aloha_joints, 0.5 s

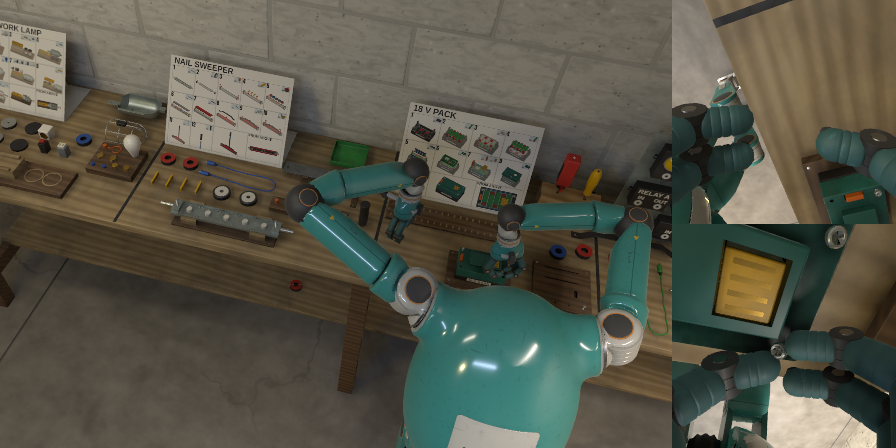R joints 113 38 -81 115 -79 92 -10, 346 -27 71, -5 -18 -98, 35 -92 15, 1, tips 0 -11 129, 12 9 131, -12 6 130. L joints 135 99 -100 132 -66 86 36, 343 282 173, 0 0 -100, 93 -37 0, 33, tips 0 26 129, 12 -24 131, -12 -24 131. Torso joints 438. Base. Camera -787 299 1485, 64 10 -76, 22 -97 6
[2.362, 1.731, -1.737, 2.312, -1.158, 1.509, 0.628, 0.26, 0.000, 0.026, 0.129, 0.012, -0.024, 0.131, -0.012, -0.024, 0.131, 1.976, 0.667, -1.409, 2.004, -1.378, 1.597, -0.179, 0.01, 0.000, -0.011, 0.129, 0.012, 0.009, 0.131, -0.012, 0.006, 0.130, 0.438, 0.000, 0.000, 0.000]

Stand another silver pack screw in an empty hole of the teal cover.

[2.362, 1.731, -1.738, 2.311, -1.158, 1.509, 0.627, 0.27, 0.000, 0.026, 0.129, 0.012, -0.024, 0.131, -0.012, -0.024, 0.131, 1.925, 0.787, -1.362, 2.155, -1.486, 1.476, -0.154, 0.00, 0.000, -0.009, 0.128, 0.012, 0.007, 0.130, -0.012, 0.006, 0.130, 0.438, 0.000, 0.000, 0.000]
